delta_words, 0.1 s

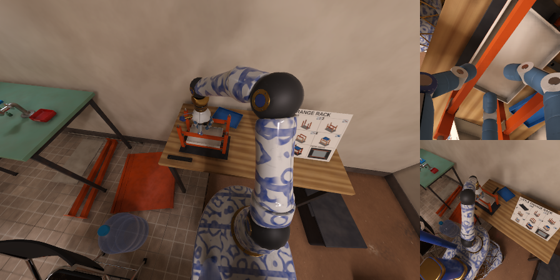R -42 568 481, -1 100 3, 13 -3 99, 36, tips 0 -26 147, 22 13 146, -22 13 147. Base. Camera 1554, 0 81 58, 100 0 0

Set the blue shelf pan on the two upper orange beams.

R left 5 up 12 away 8 tipaway 4 cw 4 open 1t500500500i501500500m500500500
